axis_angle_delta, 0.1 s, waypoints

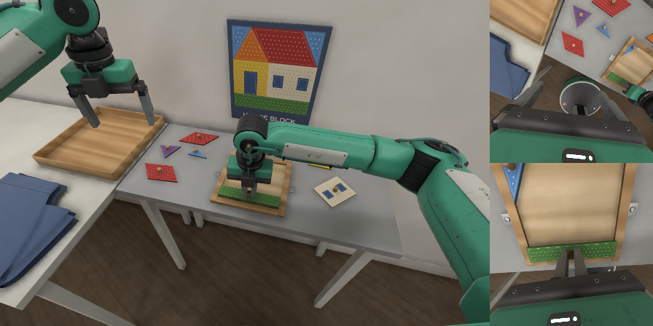R 519 -41 39, -1 1 -100, -21 -98 -1, 12. L 560 235 270, 0 0 -100, 0 -100 0, 110. Base. Camera 136 -4 555, 70 -4 -72, -6 -100 0

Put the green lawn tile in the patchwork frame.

right position: 0.0 0.0 -1.0; gripper: 0.0
left position: 0.0 -0.1 0.0; rotation: 0.50 -0.87 -0.05 0.1
base: 0.0 0.0 0.0
